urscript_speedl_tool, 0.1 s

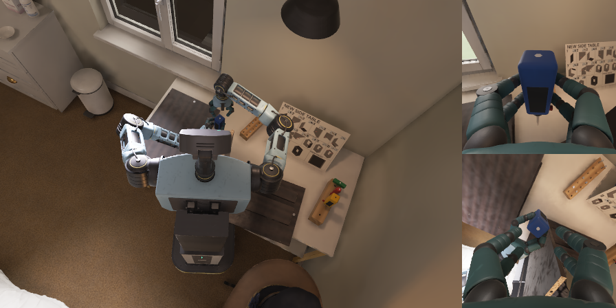R 55 1276 790, 0 100 0, 100 0 6, 50, tips 18 -33 131, 19 33 131, -19 33 131, -19 -34 131. L 51 1395 784, 64 26 73, 75 0 -66, 34, tips 20 24 130, 19 -27 131, -19 -27 131, -19 24 131. Base. Camera 2448, 7 91 40, 100 -8 0

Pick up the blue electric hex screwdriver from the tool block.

speedl(in_tool([0.000, 0.000, 0.000, 0.00, 0.00, 0.00]), a=5) # right
rq_move(140) # right
set_thumb([0.000, 0.000, 0.000]) # right
set_index([0.000, 0.000, 0.000]) # right
set_middle([0.000, 0.000, 0.000]) # right
set_ring([0.000, 0.000, 0.000]) # right
speedl(in_tool([0.004, -0.028, -0.037, 0.00, 0.00, 0.00]), a=5) # left
rq_move(211) # left
set_thumb([0.000, 0.000, 0.000]) # left
set_index([0.000, 0.000, 0.000]) # left
set_middle([0.000, 0.000, 0.000]) # left
set_ring([0.000, 0.000, 0.000]) # left
set_base([0.000, 0.000, 0.00])
